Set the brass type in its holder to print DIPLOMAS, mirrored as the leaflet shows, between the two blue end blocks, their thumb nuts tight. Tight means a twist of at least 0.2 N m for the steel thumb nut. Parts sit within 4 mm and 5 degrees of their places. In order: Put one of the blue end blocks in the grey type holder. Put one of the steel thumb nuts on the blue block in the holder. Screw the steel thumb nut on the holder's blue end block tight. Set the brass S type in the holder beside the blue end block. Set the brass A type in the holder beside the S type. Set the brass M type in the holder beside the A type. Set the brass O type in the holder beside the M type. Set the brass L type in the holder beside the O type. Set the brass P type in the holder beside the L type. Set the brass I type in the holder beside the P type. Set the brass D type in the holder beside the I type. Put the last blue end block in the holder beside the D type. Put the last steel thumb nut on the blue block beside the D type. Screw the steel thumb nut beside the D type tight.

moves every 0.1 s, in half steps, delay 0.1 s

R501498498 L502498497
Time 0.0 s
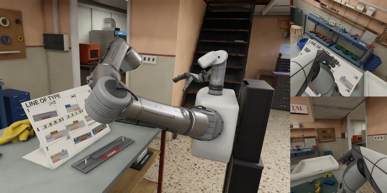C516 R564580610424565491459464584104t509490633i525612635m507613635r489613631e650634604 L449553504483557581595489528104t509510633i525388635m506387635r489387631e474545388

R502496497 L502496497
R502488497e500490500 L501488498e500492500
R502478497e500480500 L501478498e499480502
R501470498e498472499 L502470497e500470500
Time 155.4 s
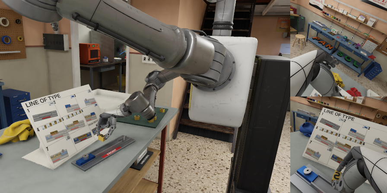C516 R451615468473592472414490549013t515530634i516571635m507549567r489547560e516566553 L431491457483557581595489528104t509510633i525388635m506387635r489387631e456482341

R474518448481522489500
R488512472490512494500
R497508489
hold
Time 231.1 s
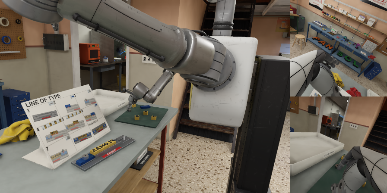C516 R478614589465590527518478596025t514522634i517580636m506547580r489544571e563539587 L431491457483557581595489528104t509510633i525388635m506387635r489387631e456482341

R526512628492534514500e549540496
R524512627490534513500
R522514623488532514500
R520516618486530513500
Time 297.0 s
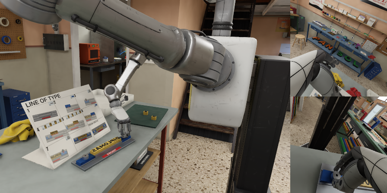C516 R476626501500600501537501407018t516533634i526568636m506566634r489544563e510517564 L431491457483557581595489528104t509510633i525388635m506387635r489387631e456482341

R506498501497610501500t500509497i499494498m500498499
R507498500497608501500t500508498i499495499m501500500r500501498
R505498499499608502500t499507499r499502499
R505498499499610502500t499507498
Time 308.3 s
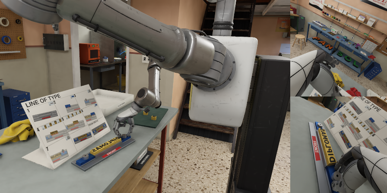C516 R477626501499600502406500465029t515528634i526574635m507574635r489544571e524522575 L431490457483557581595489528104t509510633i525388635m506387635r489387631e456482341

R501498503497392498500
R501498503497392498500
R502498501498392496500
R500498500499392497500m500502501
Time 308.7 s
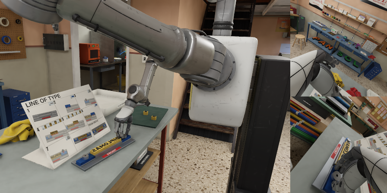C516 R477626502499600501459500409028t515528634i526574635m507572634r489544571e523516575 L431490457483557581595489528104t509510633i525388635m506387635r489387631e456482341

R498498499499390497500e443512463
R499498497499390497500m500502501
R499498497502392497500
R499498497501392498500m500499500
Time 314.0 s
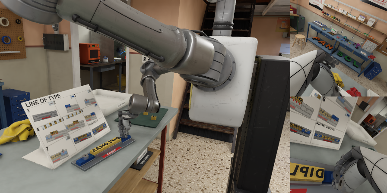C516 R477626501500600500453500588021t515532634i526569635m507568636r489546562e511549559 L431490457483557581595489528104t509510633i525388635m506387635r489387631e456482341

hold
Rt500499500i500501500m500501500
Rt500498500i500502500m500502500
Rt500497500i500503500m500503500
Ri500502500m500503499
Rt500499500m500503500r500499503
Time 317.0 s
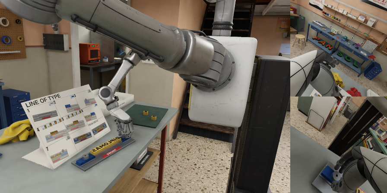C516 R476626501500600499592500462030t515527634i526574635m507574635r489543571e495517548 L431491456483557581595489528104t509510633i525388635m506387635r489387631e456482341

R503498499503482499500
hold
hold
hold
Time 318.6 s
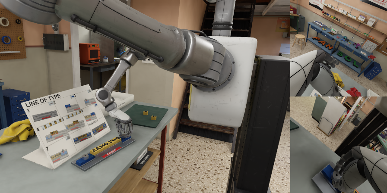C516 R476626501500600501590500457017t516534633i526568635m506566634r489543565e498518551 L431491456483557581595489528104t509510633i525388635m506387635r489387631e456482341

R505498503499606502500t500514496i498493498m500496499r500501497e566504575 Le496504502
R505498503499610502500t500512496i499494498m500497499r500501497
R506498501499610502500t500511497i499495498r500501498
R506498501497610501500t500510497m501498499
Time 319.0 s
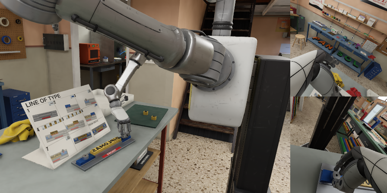C516 R476626501500600501537501407018t516533633i526568635m506567634r489545562e512517566 L431491457483557581595489528104t509510633i525388635m506387635r489387631e456482341

R504498500497610501500t500510497i499495499r499502499
R505498499499608502500t500512497m500497499
R505496499498608503500t500513496i499494498m500496498
R506496497498610503500t500513496
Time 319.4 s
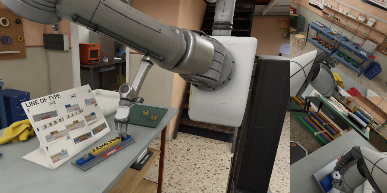C516 R476626502501600501460501409018t516533634i526569635m507567634r489547560e523516575 L431490457483557581595489528104t509510633i525388635m506387635r489387631e456482341

R505498496499610502500t500513496i499493498m500495498
R505498496502608501500t500514496m500495499
R503496495502608501500t500515496i499492498e482548487
R503496495501610503500t500514496e468562475
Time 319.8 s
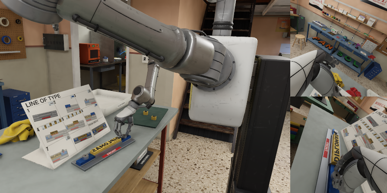C516 R477626502501600500406501465018t516533633i526569635m507567635r488547560e524523575 L431490457483557581595489528104t509510633i525388635m506387635r489387631e456482341

R503498495501608503500t500513496i499493498
R503498495503608502500t500511497i499495499m500497499e449574452
R501498494504608500500t499509498i499496499e443574442
R500498496504608500500t499508498m500498499e450574439
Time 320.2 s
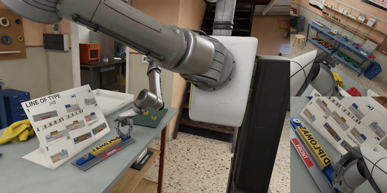C516 R477626502500600499409501542018t516533634i526568635m507567635r488547560e516538567 L431490457483557581595489528104t509510633i525388635m506387635r489387631e456482341

R500498496502594501500t499507498i499497499m500499499
R500498496502572501500t499506498e476548458
R502498497503542499500t499506499m500499500
R501496498503518499500t499507498i499496499m500498500r500499501
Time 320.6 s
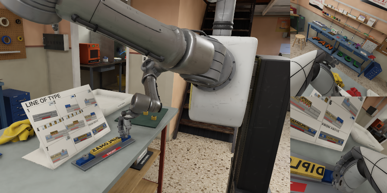C516 R477626501500600499449501586019t516533634i526569635m507568635r488547560e512548559 L431491457483557581595489528104t509510633i525388635m506387635r489387631e456482341

R501496498502504501500t499510497i499495499m500496499
R501498498t499509498
Rt499509498r500501499
Rt499507498m500497499
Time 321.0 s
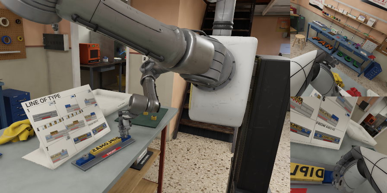C516 R477626501500600500453500588019t516533634i526569635m507567635r488546561e511548558 L431490457483557581595489528104t509510633i525388635m506387635r489387631e456482341

Rt500503499i500498499m500499499r501500500
Rt500500499i500501500m500501500r500499501
Rt500499500
Ri500501500m500501500
Rt500499500i500501500m500501500
Rt500498500i500502500m500502500
Rt500497500i500503500m500503500
Rt500498500
Rm500503500r500499503
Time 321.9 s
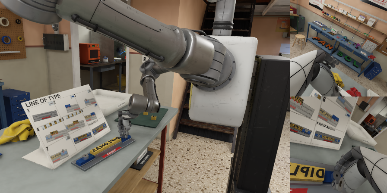C516 R477626501500600500453500588027t515529634i526573635m507572635r488546561e511548558 L431491457483557581595489528104t509510633i525388635m506387635r489387631e456482341

Rt500499500r500499506
R502498501500484500500r501498507
R502498501500462500500r501499506
R502498501500434500500e514454531
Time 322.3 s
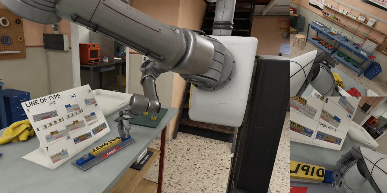C516 R477626501500600500442500581029t515528634i526573635m507574635r489544569e512546560 L431491457483557581595489528104t509510633i525388635m506387635r489387631e456482341

R502498501500410500500r500500502
R503498502500396500500e538426554
R503498502497390501500r500500501e547420555
R503498502497390501500
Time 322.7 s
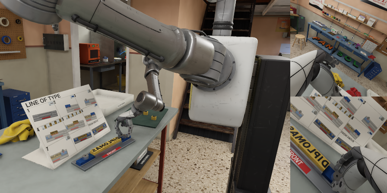C516 R476626501500600501403500524029t515528634i526573635m507574635r489544571e518532570 L431491457483557581595489528104t509510633i525388635m506387635r489387631e456482341

R503498502498390499500e544428539
R503498502498390499500
R502496501497390498500
R502496501497392498500
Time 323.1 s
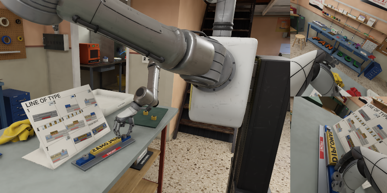C516 R477626501499600501415500448029t515528634i526573635m507574635r489544571e525520576 L431491457483557581595489528104t509510633i525388635m506387635r489387631e456483341

R501496503498392499500
R502498501499390497500
R500500500499390497500e459508474
R498500499499390497500
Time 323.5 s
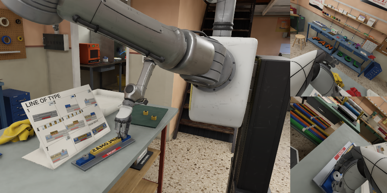C516 R477626501498600501478500403029t515528634i526573635m507572635r489544571e521517573 L431490457483557581595489528104t509510633i525388635m506387635r489387631e456482341

R500500500500392496500
R499498497500392496500
R499496497501392498500
R499496497501392498500
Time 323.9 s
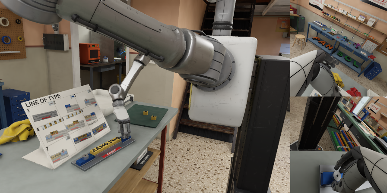C516 R477626502499600500554500416029t515528634i526573635m507574635r489544571e508518563 L431491457483557581595489528104t509510633i525388635m506387635r489387631e456482341

R499498497502392497500e418498409
R499498497504406498500
R500496496503428499500
R502498497503456499500
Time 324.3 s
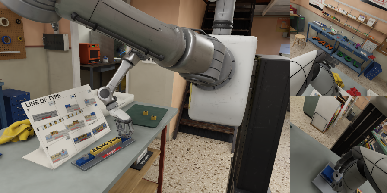C516 R476626501499600499594500467029t515528634i526573635m507574635r489544571e496517548 L431491456483557581595489528104t509510633i525388635m506387635r489387631e456482341

hold
R502498501
hold
R502498501500500500500i500499500m500499500
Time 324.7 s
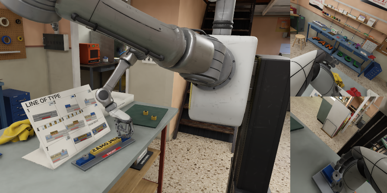C516 R476626501500600500597500474029t515528634i526573635m507574635r489544571e494517546 L431490457483557581595489528104t509510633i525388635m506387635r489387631e456482341

Rt500503501i500496500m500496500
Ri500495500m500495500
Rt501504500m500496500
Rt500505498i499497499m500497499
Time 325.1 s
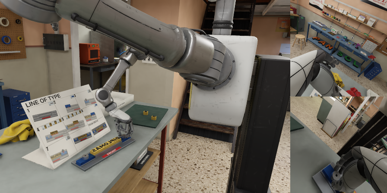C516 R476626501500600500597500474022t515531634i526570636m507569635r489544571e494517546 L431491457483557581595489528104t509510633i525388635m506387635r489387631e456482341

Rt501509497i499495498m499496498r500500497
Rt501509498
R502500501500516500500t501512497i499494498m500495498r500500497
R503500502500538500500t501515496i499492498m500494498r500500497
R505498503500566500500t500512496i499493498m500496498r500500497
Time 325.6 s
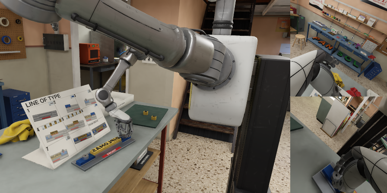C516 R476626501500600501594500467018t516534634i526569635m507567634r489544568e496517548 L431491456483557581595489528104t509510633i525388635m506387635r489387631e456482341

R505500503499590502500t500513496i499492498m500495498r500500497
R505500503499604502500t500514496r500501497
R505498503497610501500t501515496i499491498r500501497
R505500503497610501500t500515496i499492498r500501497e576500569
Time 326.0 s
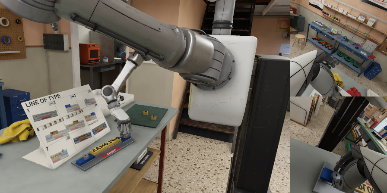C516 R476626501500600501555501416018t516534633i526568635m507567634r489544564e509518563 L431491457483557581595489528104t509510633i525388635m506387635r489387631e456482341

R506500501499610502500t500513496
R507500500499610502500t500512497i498494498m500496499r500501498
R507500500499610502500t500510497m500497499
R507500500497610501500t500509498i499495499m500498500r499501499
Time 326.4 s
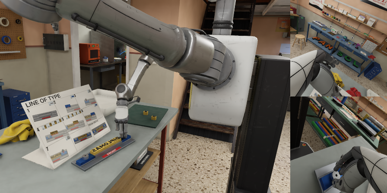C516 R476626502500600501478501402018t516533634i526568635m507567634r489546561e521516573 L431491457483557581595489528104t509510633i525388635m506387635r489387631e456482341

R505500499499608502500t500509498
R505498499499608502500t499509498
R505500496501610503500t499508498i499496499m500498499e500538500
R505500496501610503500t499506498i499497499m500499499e482550487
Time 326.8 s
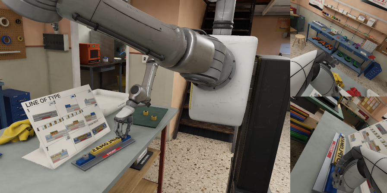C516 R477626502501600500415501447019t516533634i526568635m507568635r488546560e525520576 L431491457483557581595489528104t509510633i525388635m506387635r489387631e456482341

R505500496502610501500t499505499i499498499r500500501
R505500496502610501500t499505499e456570463
R504500498502608501500t499507498r501500502
R504500498504608500500t499509497i499496499m499496499r501500500e449576445
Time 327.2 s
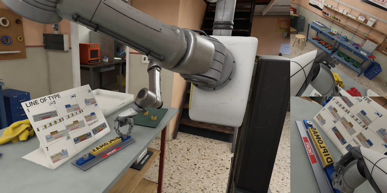C516 R477626501500600499403501523020t516533634i526569635m507569635r488546561e518533570 L431491457483557581595489528104t509510633i525388635m506387635r489387631e456482341

R504500498504608500500t500510497i499495499e448574438
R502500497504594500500t500511497i499494499r500500499
R500500496504572500500t500513496i499494498m500496498e474550457
R503500499503544499500t499512497
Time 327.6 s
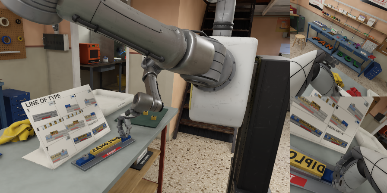C516 R477626501500600499441501581018t516533633i526567635m506568635r489546561e511546560 L431491457483557581595489528104t509510633i525388635m506387635r489387631e456482341

R504500500t499510497
Rt499511497m500494498
Rt499511497i499494498
Rt499510497
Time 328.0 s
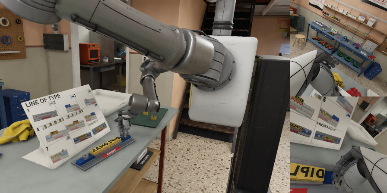C516 R477626501500600500452500588017t516534633i526568635m507568634r489546561e511547559 L431491457483557581595489528104t509510633i525388635m506387635r489387631e456482341

Rt499505499i499498499m500498499
Rt500499500i499500500m500501500
Ri500501500
Rt500499500i500501500m500501500
Rt500499500i500501500m500501500
Rt500498500i500502500m500502500
Ri499502500m500502500
hold
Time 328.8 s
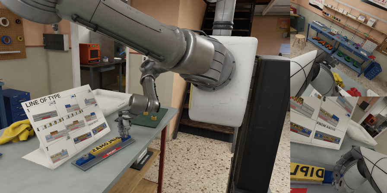C516 R477626501500600500452500588025t515531633i526572635m507572635r489546561e511547558 L431491457483557581595489528104t509510633i525388635m506387635r489387631e456482341

Rt500499500m500501500r500499502
Rt500498500i500501500m500501500r500498505
R502498501500484500500m500501500r500497507
R502500501500462500500t500498501m500501501r500499506
R502500501500434500500i500501501r500500505e513452530
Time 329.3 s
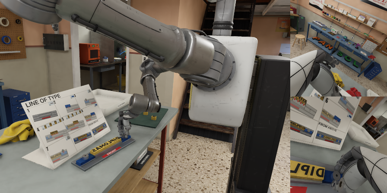C516 R477626501500600500442500581028t515529634i526573635m507573635r489543568e512545560 L431491457483557581595489528104t509510633i525388635m506387635r489387631e456482341

R502498501500410500500i500501500
R503498502499394502500t500499500r500500502e539428552
R504502500497390501500
R506502501498406499500e544438544
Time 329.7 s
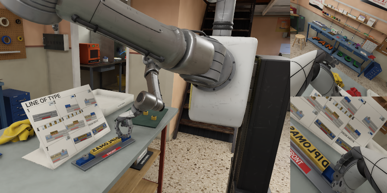C516 R477627501500600501403500523029t515528634i526573635m507573636r489544571e518532569 L431491457483557581595489528104t509510633i525388635m506387635r489387631e456482341

R505500503498428499500
R503498502497456501500
R503498499497480501500
hold
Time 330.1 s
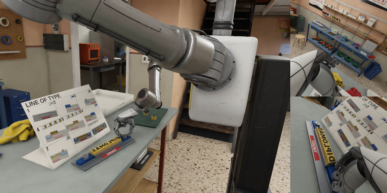C516 R477627502500600501401500488030t515527634i526574635m507573636r489544571e523526574 L431491457483557581595489528104t509510633i525388635m506387635r489387631e456482341

R502498501498500499500
hold
hold
hold
hold
